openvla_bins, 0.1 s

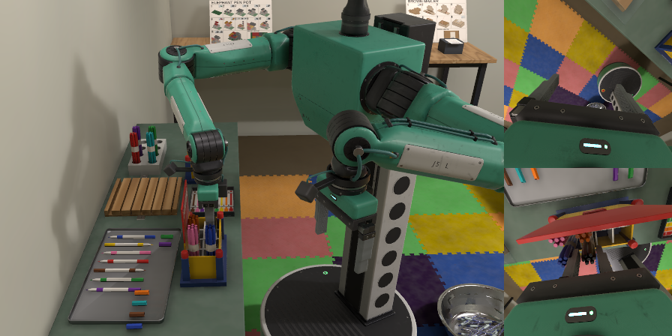R -104 133 1225, 0 88 48, -5 -48 88, 31. L 155 136 859, 0 88 48, -44 -43 79, 110. Base. Camera 850, 0 -88 -48

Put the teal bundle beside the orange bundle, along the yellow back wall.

128 123 126 128 128 128 73 128 128 128 128 128 128 255 128 128 128
